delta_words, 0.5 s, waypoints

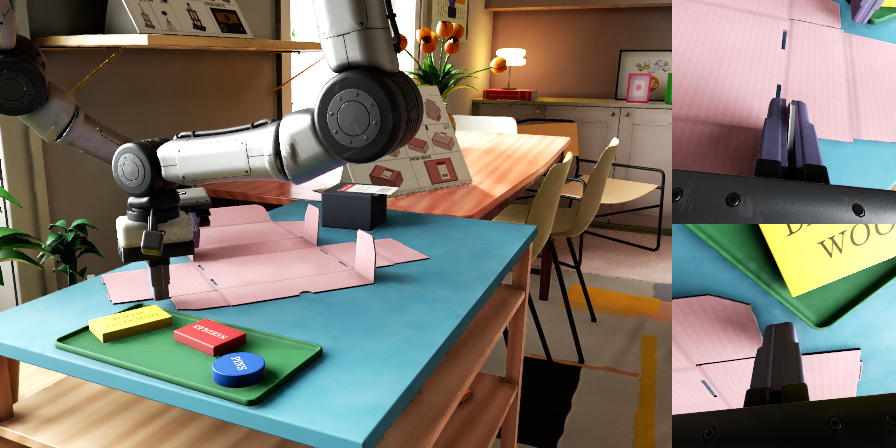R -248 315 873, 0 100 0, -91 0 -41, 0. L -247 295 1082, 38 44 -81, -91 0 -42, 2. Base. Camera 341, 0 25 97, 100 0 0

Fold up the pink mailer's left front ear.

R right 14 down 14 away 7 tipaway 0 L right 0 tipaway 0 close 2 B500500500
